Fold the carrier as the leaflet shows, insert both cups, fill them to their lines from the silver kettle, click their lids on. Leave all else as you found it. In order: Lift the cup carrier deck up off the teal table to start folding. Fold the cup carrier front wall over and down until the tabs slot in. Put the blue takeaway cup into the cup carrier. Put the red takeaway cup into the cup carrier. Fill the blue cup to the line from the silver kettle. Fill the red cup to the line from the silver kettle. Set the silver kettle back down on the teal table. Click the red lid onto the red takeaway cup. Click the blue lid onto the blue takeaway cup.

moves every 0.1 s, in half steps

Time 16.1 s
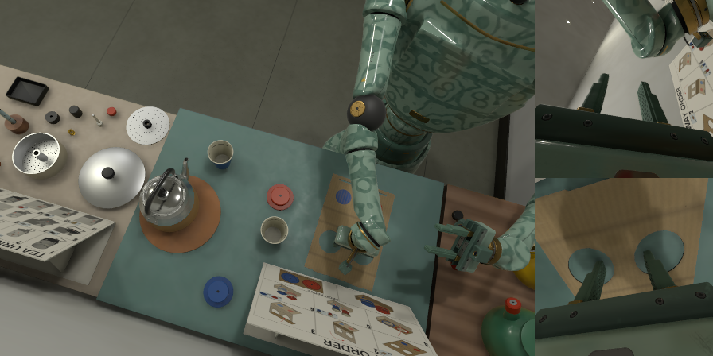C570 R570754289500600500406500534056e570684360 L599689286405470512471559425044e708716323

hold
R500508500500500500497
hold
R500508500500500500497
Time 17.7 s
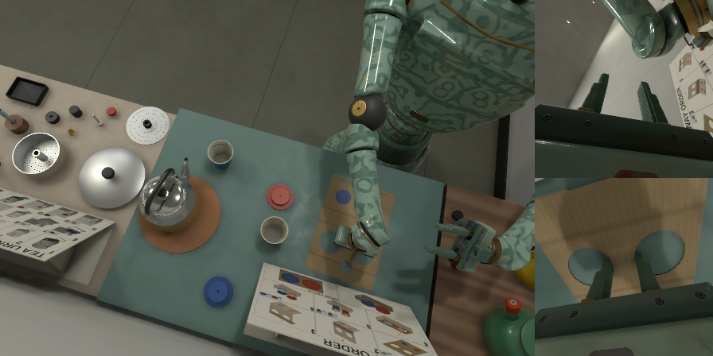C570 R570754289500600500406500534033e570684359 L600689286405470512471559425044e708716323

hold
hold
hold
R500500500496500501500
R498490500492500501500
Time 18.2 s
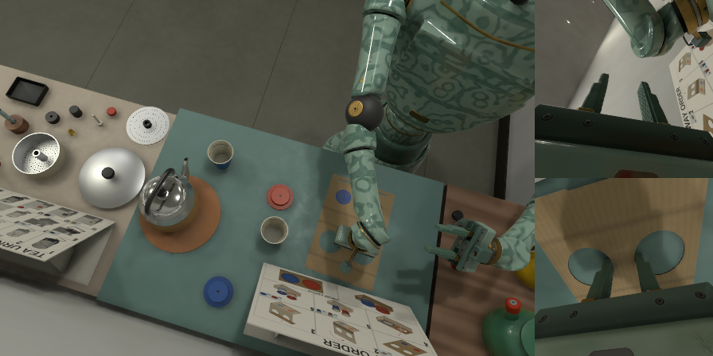C570 R570754289499600499406500533033e569685360 L600689286405470512471559425044e708716323

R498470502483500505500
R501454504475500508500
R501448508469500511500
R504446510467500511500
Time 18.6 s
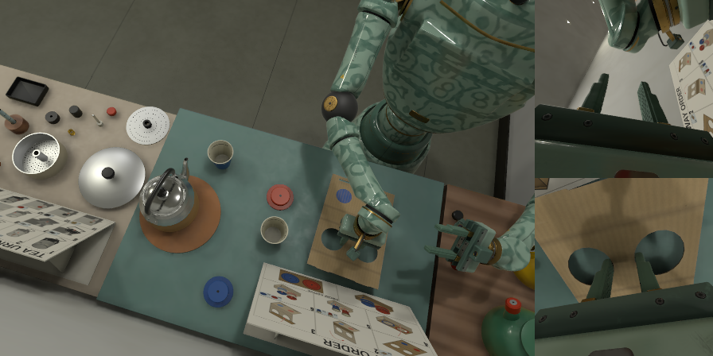C570 R571744290492598480406500534033e557694369 L599689286405470512471559425044e708716323

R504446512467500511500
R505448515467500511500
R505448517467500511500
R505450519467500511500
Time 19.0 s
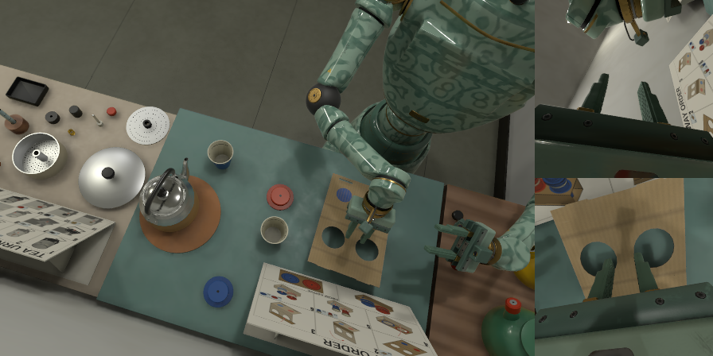C570 R572733293484589457406500534030e548700378 L599689286405470512471559425044e708716323

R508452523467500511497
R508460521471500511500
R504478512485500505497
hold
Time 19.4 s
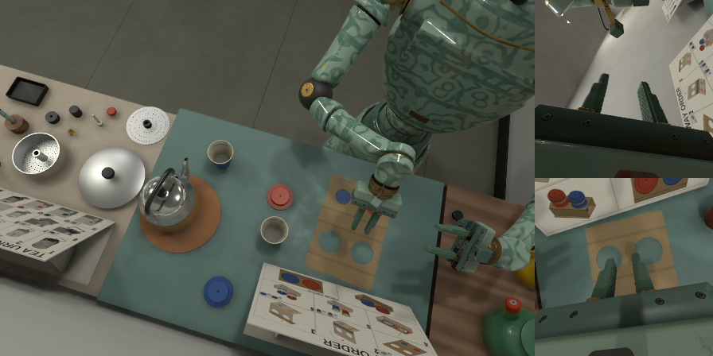C570 R573726296480580443406500534024e543703384 L599689286405470512471559425044e708716323

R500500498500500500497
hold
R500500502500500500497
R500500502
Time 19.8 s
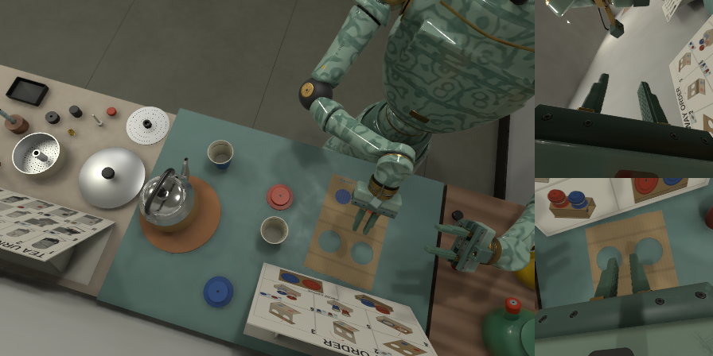C570 R573727296480580443406500534018e543703384 L599689286405470512471559425044e708716323

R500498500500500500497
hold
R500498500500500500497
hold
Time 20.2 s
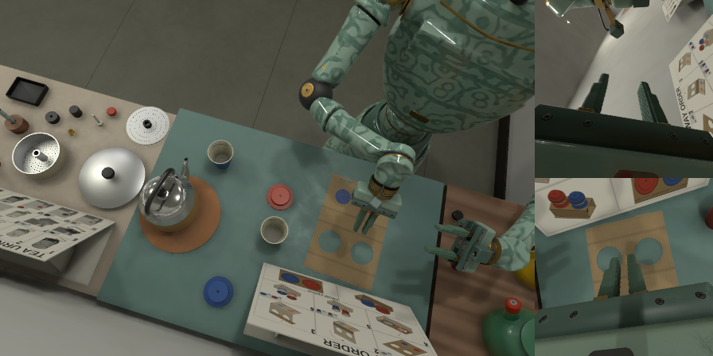C570 R573726296480580443406500534012e544702384 L599689286405470512472559425044e708716323

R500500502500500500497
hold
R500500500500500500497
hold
